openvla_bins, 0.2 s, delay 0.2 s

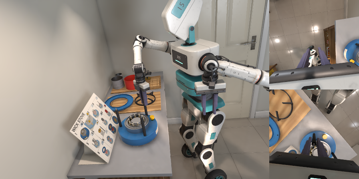R 69 92 1240, 18 87 46, 52 31 -80, 24. L 377 112 897, 17 87 45, -98 10 18, 37. Base. Camera 829, -18 -87 -45

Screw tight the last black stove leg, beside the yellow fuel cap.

128 128 128 113 54 90 47 128 128 128 128 128 128 73 128 128 128
